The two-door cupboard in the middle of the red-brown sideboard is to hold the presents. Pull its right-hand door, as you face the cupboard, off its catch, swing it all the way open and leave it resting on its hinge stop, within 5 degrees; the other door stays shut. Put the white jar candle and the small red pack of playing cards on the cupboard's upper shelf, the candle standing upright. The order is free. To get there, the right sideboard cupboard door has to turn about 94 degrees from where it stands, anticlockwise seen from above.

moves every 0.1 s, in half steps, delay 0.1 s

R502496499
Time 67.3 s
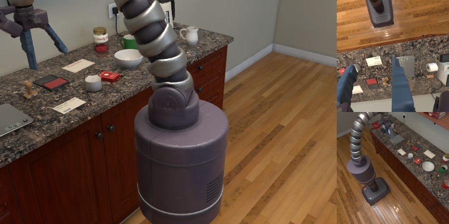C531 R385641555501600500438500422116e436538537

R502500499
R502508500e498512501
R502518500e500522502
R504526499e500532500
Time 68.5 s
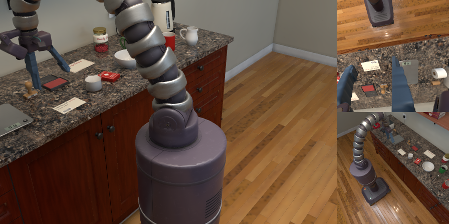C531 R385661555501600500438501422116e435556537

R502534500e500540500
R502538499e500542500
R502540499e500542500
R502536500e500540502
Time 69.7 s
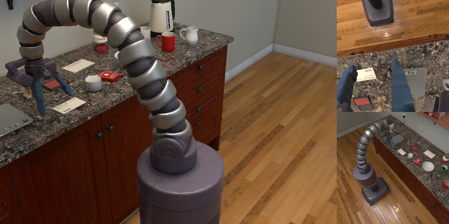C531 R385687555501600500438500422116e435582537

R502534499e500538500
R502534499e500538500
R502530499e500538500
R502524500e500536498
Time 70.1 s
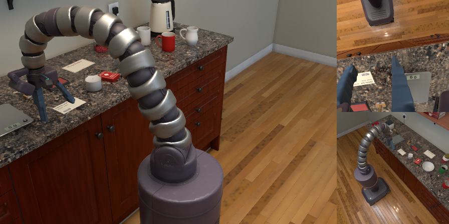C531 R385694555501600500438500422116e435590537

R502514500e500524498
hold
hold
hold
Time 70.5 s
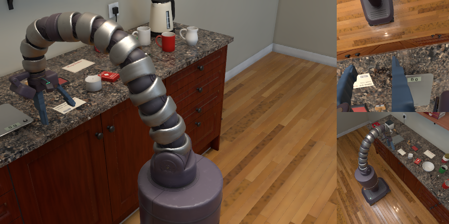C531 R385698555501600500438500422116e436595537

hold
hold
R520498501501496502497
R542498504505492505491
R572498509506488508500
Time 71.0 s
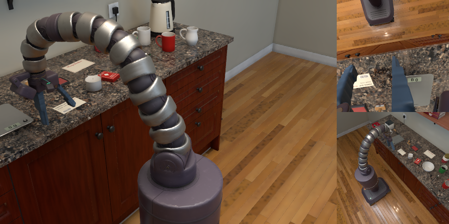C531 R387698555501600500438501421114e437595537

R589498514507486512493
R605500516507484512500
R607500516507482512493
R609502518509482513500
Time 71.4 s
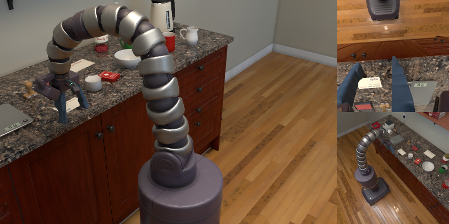C531 R405699558491599505447500415100e459589538

R604504519509484513492
R599516533507486512500
R586532546507492512494
R566548559507500514500
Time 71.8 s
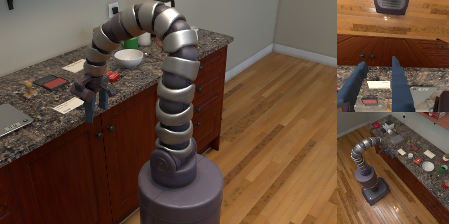C531 R427701564479597510459500409085e488588540

R546558571507504514494
R530566579507508512500
R521568583510512511494
R517568580510514511500
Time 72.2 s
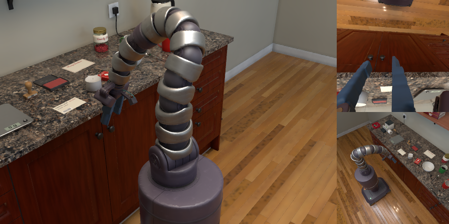C531 R437714579468594514458499409073e499597550

R517568580509514513494
R516566578509514513500
R514560576510512511500
R510546558508510508500
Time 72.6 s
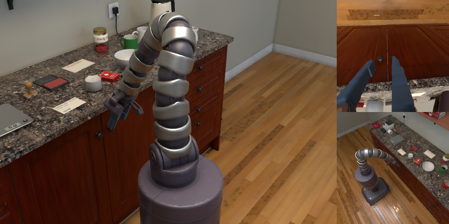C531 R440730597461590521449498414061e498608564

R508532541509508506500
R504514517
R501500504504502499497
hold
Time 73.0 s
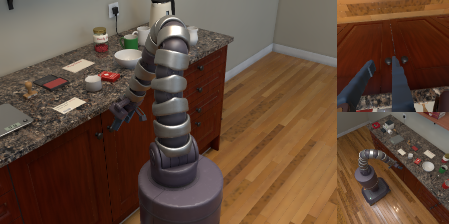C531 R442738606458587526445499416061e497616572

hold
hold
hold
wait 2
R499494498
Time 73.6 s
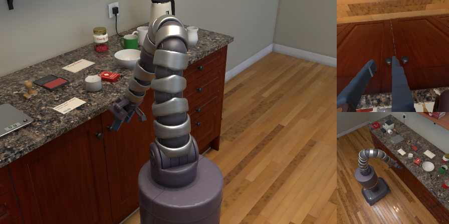C531 R442738606458587527445500416058e495615571

hold
hold
hold
R495508503
R488520507
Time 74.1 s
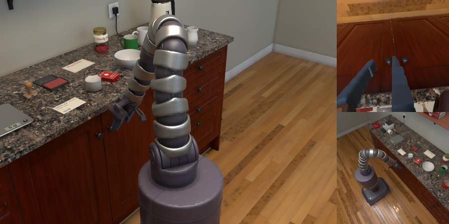C531 R441737606458587527445500416058e495615571

R478534513
R471544516
R473544518
R477538517
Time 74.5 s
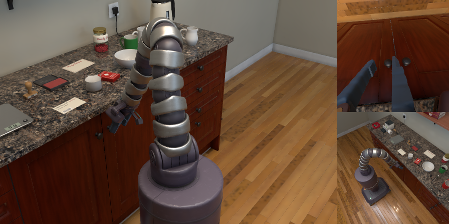C531 R437745609459587527445500416058e488621576

R486530513
R491520510
R495510505
R498502500
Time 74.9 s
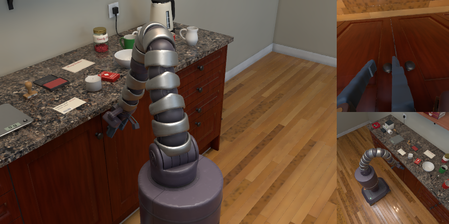C531 R433752613459587527445500416058e482627581

hold
R501496496500500502460
R500496498500500502460
R500496498500500500460
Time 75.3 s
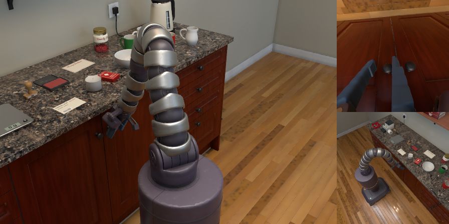C531 R433753613458587527445500416055e482628581

R500498498500500500461
hold
hold
hold
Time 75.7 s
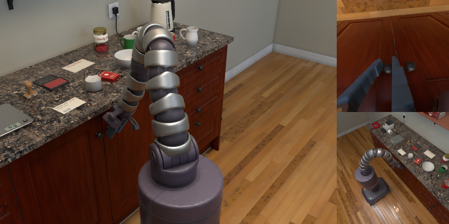C531 R433753613458587527445499417034e482628582

hold
R508496492500498500500
R518496484500496498500
R535498476499492496500
R549498467496490493500
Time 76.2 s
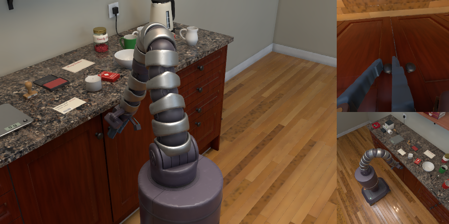C531 R435753611458587526447500415034e484628581

R568498459493488488500
R579498456492486484500
R585498455490484481500
R584498461490484481500
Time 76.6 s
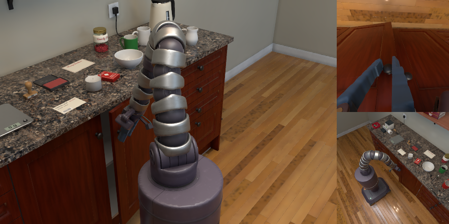C531 R450753603463591518456500410033e496625580

R582496467492484482500
R579496470492486482500
R563496478494490484500
R541496485495494488520
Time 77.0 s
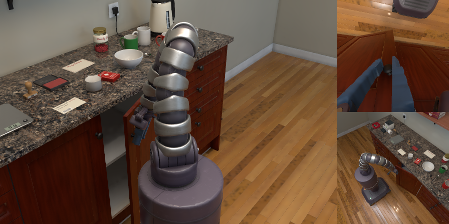C531 R467753597473596509467500406032e510623578

R522496493
hold
R502496499500500498500
R502494499
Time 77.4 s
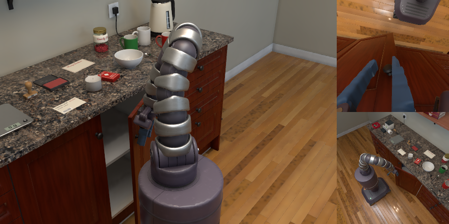C531 R471753596476597507468499405053e513623578

R503480495
R506458491
R511430490499504498500
R512410493497508495500
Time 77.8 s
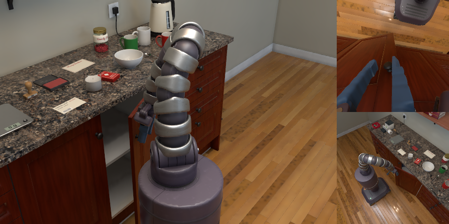C531 R472747595477597508468500405053e515620575

R513394499496510493500
R512392503496512493500
R506392508496512491500
R494402507494512490500
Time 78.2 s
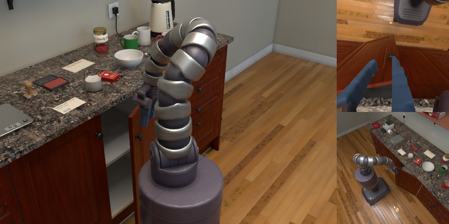C531 R475725596483598508461500408053e523609563

R467426508494512492500
R438452509494512492500
R412474513496512493500
R396492514497510495500
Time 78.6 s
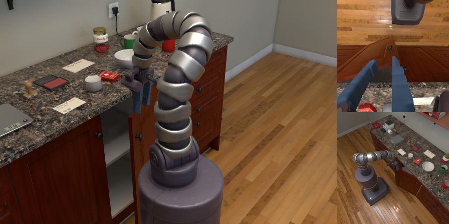C531 R466711598489599505452499412053e516601561

R402510513499508496500
R421526510500508498500
R451550507502506500500
R475574502
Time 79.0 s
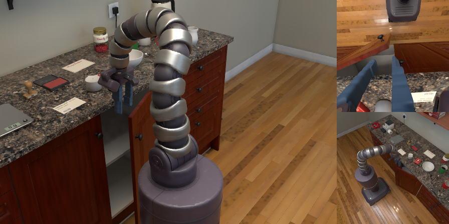C531 R447715600493600504447500415053e493601567

R501572496501502502500
R520556493503506503500
R543532486503510503500
R558510481503514505500
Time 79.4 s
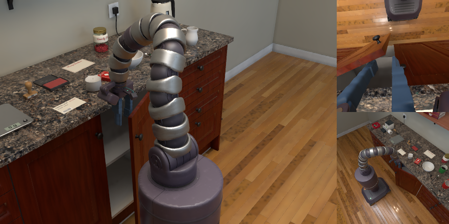C531 R448729599493600505444500417053e488608572

R576500484503520505500
R586498484503524505500
R593496490503528505500
R602496494503530505500
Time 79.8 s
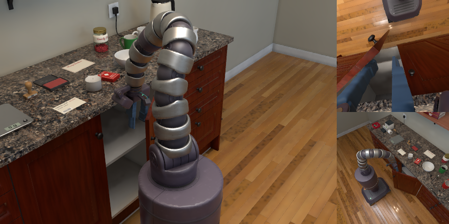C531 R465730597490599509432500427053e499606567

R607498501503532503500
R608498504504532501500
R611496509504532501500
R610494515506530501500
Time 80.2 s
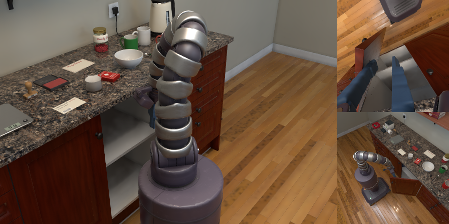C531 R488730598490598514416499445053e516604561

R611496519506530501500
R608496520506530499500
R603496523506530499500
R599496526506528499500
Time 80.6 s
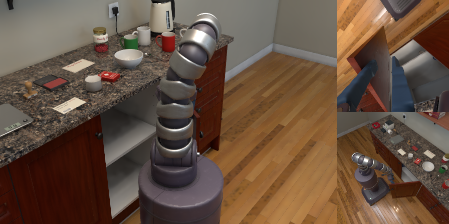C531 R511730603491597521406499465053e532605556

R591496531507526498500
R582496535505526497500
R575496537505524497500
R565498539505522497500
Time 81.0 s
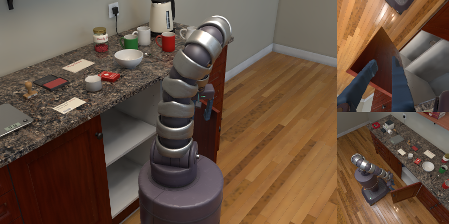C531 R531730611495597525401499484053e543606555

R558496541507520498500
R552494542507518498500
R544496540505516497500
R538496538503516497500
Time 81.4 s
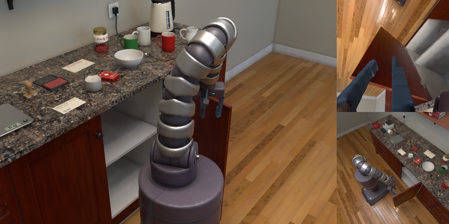C531 R543730620498596529400499499053e548609558

R536494538505514497500
R532494537505512497500
R527496533505512497500
R523496530504510499500
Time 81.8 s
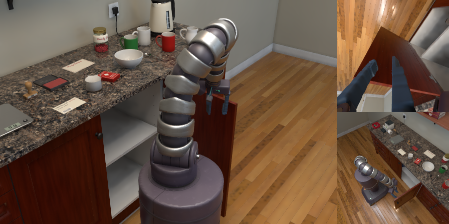C531 R551730628502595530400499509053e550610563

R524496527502510499500
R523496524503508497500
R519498523503508497500
R519496521502508499500
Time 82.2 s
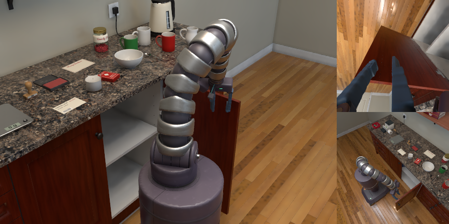C531 R556730634505595532401500516053e551612567

R518494521502506499500
R516496518502506499500
R513498514502506499500
R514498512502506499500
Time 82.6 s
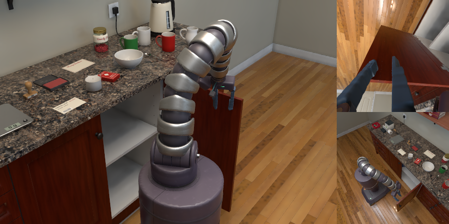C531 R560730639507594533402500521053e551613570

R509498506
hold
hold
R488484491
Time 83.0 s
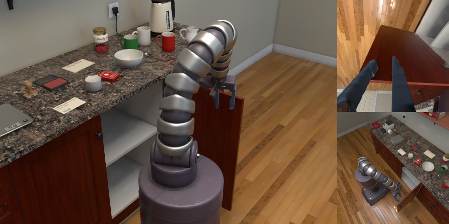C531 R561730641508594533403500523053e551614572

R473470483500500500503
R451456474502496500500
R429446470504490501511
R413442479506484499500
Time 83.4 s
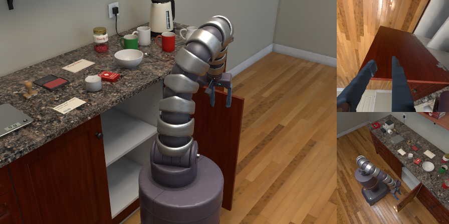C531 R554723636508594534402500521059e547609568

R400450490506478499509
R395452499508474502500
R395456501510472502509
R393456500510472502500
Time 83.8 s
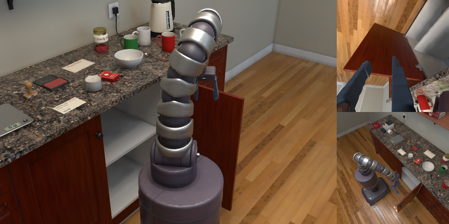C531 R533713634503591541400501506076e536600560

R391456500509472504508
R393454500509472504500
R393454500511470505509
R391456500511470505500
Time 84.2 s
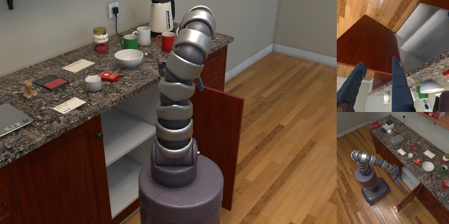C531 R510704633494588547401501486093e527595554

R391456498509472504508
R391456498509472506500
R390458496511470507505
R390462494511472507500
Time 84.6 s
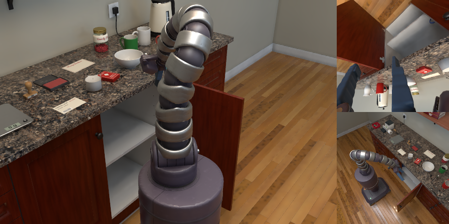C531 R488696632483585550406501466110e522593550

R387464491509472506503
R385468488508474508500
R386472486508474508500
R384476486508474508500
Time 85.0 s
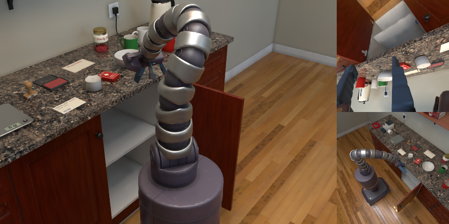C531 R464689630471581551414501450115e516592549

R384478484508476508500
R385480482508478508500
R385482480508478508500
R389484481508478508500
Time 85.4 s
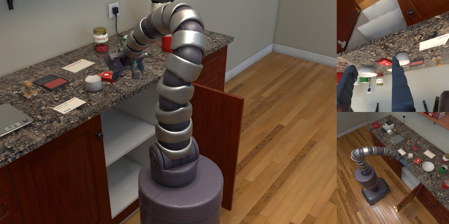C531 R440685626459577550423501436115e507591551

R398482481506478508500
R419484486504482507500
R445486491504488507500
R472490495
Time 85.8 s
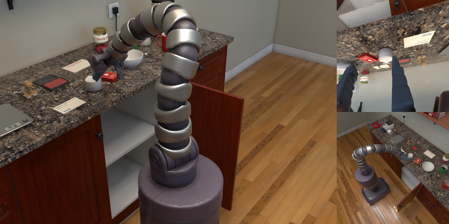C531 R421683622450574546432500427115e499593554

R491492496
hold
R500496498
R500498500
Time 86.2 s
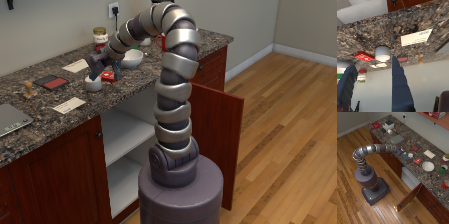C531 R419683622448572546433500426115e498593554

R495506505
R486518513
R473534524
R467546533
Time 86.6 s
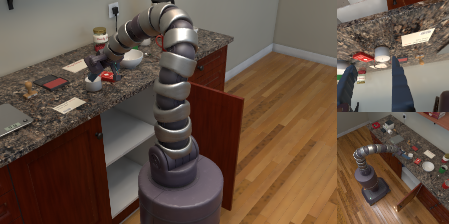C531 R416686625448572546433500425115e496594556

R464548537
R464542537
R471534534
R479520528
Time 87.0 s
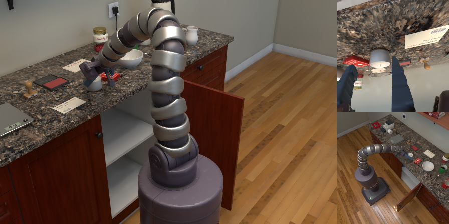C531 R409696632448573545434499425115e486601566

R484514523
R487510518
R493502511
hold
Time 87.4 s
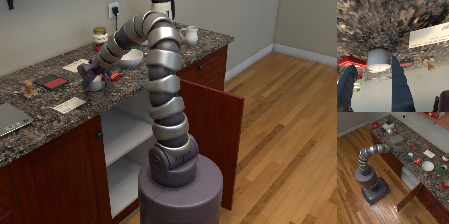C531 R405700638448573545434499425115e482606571

hold
R502496499502500500460
R500496498502500500460
R500496498500500500460
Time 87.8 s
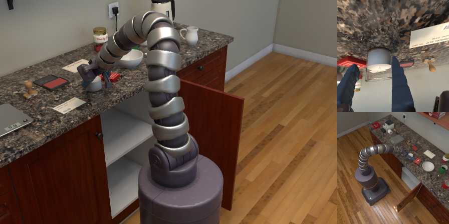C531 R405700638448572546433500425110e482606571

R500496498500500500460
R500498498500500500490
R500498498500500500490
R501488494500500500490
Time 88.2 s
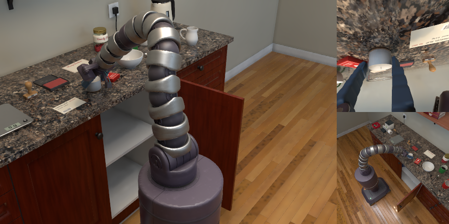C531 R405700638448572546433500425083e482606572

R506472491
R509454490
R511450488
R508458492
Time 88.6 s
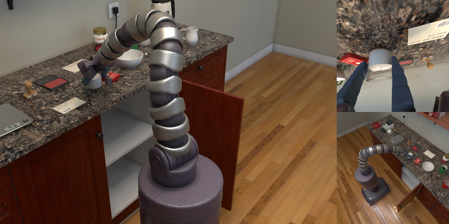C531 R407695636448572546433499426083e485604570

R505476495
hold
hold
hold
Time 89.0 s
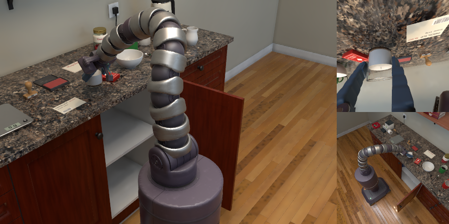C531 R407691636448572546433499425083e487602568

R520494501502506499500
R544494505502512499500
R572494509500520498500
R593492515500526500500
